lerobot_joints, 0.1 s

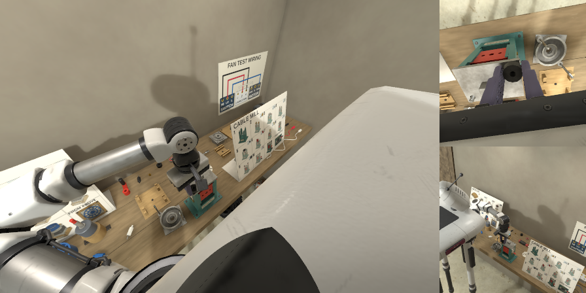R joints -38 96 70 141 70 97 70, 477 -158 176, -1 0 -100, -7 100 0, 26. Torso joints 662. Base. Camera 232 -55 608, 54 -48 -69, -66 -75 0
{"j1.pos": -38.3, "j2.pos": 95.8, "j3.pos": 70.1, "j4.pos": 141.4, "j5.pos": 70.3, "j6.pos": 97.2, "j7.pos": 70.3, "grip.pos": 24, "t1.pos": 662.0, "forward.pos": 0.0, "left.pos": 0.0, "turn_left.pos": 0.0}

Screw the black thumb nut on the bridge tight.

{"j1.pos": -38.3, "j2.pos": 95.6, "j3.pos": 70.2, "j4.pos": 141.4, "j5.pos": 70.4, "j6.pos": 97.5, "j7.pos": 98.3, "grip.pos": 18, "t1.pos": 662.6, "forward.pos": 0.2, "left.pos": 0.0, "turn_left.pos": 0.0}
